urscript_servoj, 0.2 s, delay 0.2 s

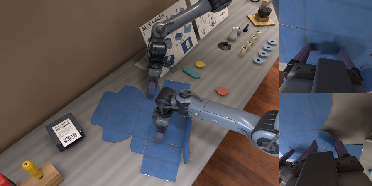R joints 30 26 -57 69 -58 -31 103, 433 -129 840, 1 26 -97, -2 -97 -26, 60. L joints -4 -2 -29 78 14 -74 13, 350 70 805, 1 0 -100, -3 -100 0, 94. Torso joints 632. Base. Camera 321 584 1625, 16 -64 -75, -97 -24 -1
servoj([0.5211, 0.4549, -0.9935, 1.2069, -1.0076, -0.5413, 1.8051]) # right
rq_move(93) # right
servoj([-0.0733, -0.0316, -0.4977, 1.3635, 0.2488, -1.2995, 0.2242]) # left
rq_move(0) # left
set_torso([0.632])
set_base([0.000, 0.000, 0.0000])

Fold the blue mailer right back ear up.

servoj([0.5338, 0.3977, -0.9881, 1.2386, -1.0523, -0.6017, 1.8800]) # right
rq_move(174) # right
servoj([-0.0795, -0.0316, -0.4984, 1.3372, 0.2448, -1.2751, 0.2243]) # left
set_torso([0.631])
